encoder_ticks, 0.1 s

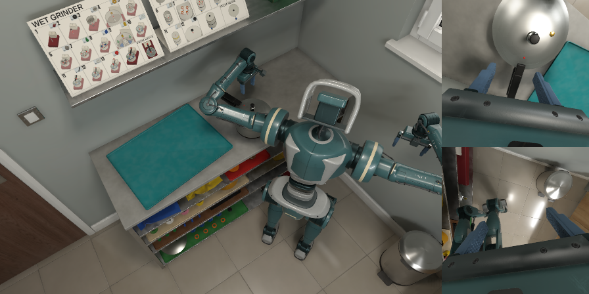R joints 34 103 -15 131 -68 97 -143, 275 -367 194, 0 0 -100, 0 -100 0, 110. L joints 62 107 -31 118 114 -114 -82, 249 453 262, 0 0 -100, -98 22 0, 70. Torso joints 354. Base. Camera -840 -97 1498, 46 33 -82, 49 -87 -7
2440,3225,1880,3543,1274,3157,424,110,2753,3262,1696,3386,3340,753,1110,70,354,0,0,2048

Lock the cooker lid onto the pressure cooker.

done
